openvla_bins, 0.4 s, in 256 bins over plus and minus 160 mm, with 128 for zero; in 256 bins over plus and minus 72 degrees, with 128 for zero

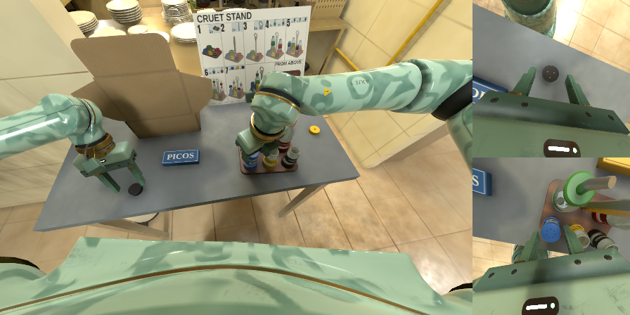R 49 -13 447, -10 38 92, 83 -48 28, 47. L -307 76 451, 11 76 64, -95 27 -17, 59. Base. Camera 468, 0 -51 -86

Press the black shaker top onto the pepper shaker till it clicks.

128 128 128 128 128 128 109 129 137 143 128 128 128 137 128 128 128
